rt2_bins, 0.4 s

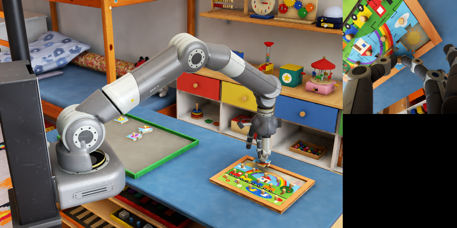R 751 80 64, 0 0 -100, 36 93 0, 6, tips 0 -17 175, 30 94 176, 0 12 177, -30 94 176. Base. Camera -130 -1078 845, 37 84 -39, 91 -40 -2

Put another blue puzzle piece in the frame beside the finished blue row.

0 128 128 115 128 128 128 255 128 128 128 128 128 128 128 128 128 128 128 128 128 128 128
